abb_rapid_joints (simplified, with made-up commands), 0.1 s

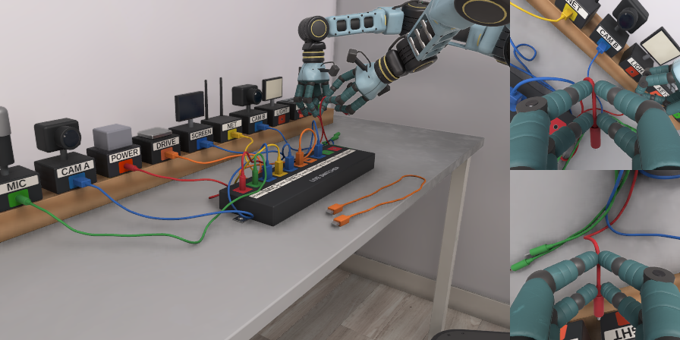R joints 107 42 -113 70 111 -84 -19, 566 -282 95, -4 9 -99, 73 68 3, 0, tips 18 -4 130, 19 10 130, -19 13 130, -19 -5 128. L joints 118 11 -115 109 45 -50 -134, 520 -110 160, 72 -42 -55, -8 -84 54, 1, tips 19 7 131, 19 -10 130, -19 -8 129, -19 9 129. Torso joints 577. Base. Camera 595 1049 369, 9 -94 -32, -99 -10 0
T_ROB_R: MoveAbsJ [107.0,42.1,-112.7,69.6,111.4,-84.1,-19.4], v10, fine, tool0;
T_ROB_R: g_MoveTo 0.0;
T_ROB_R: Set_thumb [18.3,-4.0,129.9];
T_ROB_R: Set_index [18.6,10.1,129.8];
T_ROB_R: Set_middle [-18.6,12.8,130.0];
T_ROB_R: Set_ring [-18.6,-4.8,128.0];
T_ROB_L: MoveAbsJ [117.8,10.6,-114.9,108.7,45.5,-49.7,-133.5], v10, fine, tool0;
T_ROB_L: g_MoveTo 0.6;
T_ROB_L: Set_thumb [18.5,6.6,131.2];
T_ROB_L: Set_index [18.6,-10.2,130.3];
T_ROB_L: Set_middle [-18.6,-8.5,129.3];
T_ROB_L: Set_ring [-18.6,8.7,129.5];
Set_torso [576.9];
Set_base [0.0,0.0,0.0];

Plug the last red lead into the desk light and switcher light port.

T_ROB_R: MoveAbsJ [104.8,37.7,-111.8,65.8,110.2,-84.7,-28.4], v200, fine, tool0;
T_ROB_R: Set_thumb [18.2,0.2,128.0];
T_ROB_R: Set_index [18.6,5.5,128.0];
T_ROB_R: Set_middle [-18.6,0.6,124.9];
T_ROB_R: Set_ring [-18.6,8.8,120.5];
T_ROB_L: MoveAbsJ [113.4,8.1,-125.2,116.2,6.2,-62.8,-127.3], v500, fine, tool0;
T_ROB_L: g_MoveTo 0.0;
T_ROB_L: Set_thumb [18.5,-3.0,127.0];
T_ROB_L: Set_index [18.6,3.3,124.2];
T_ROB_L: Set_middle [-18.6,9.3,119.5];
T_ROB_L: Set_ring [-18.6,-8.4,120.5];
Set_base [-0.2,0.0,0.0];
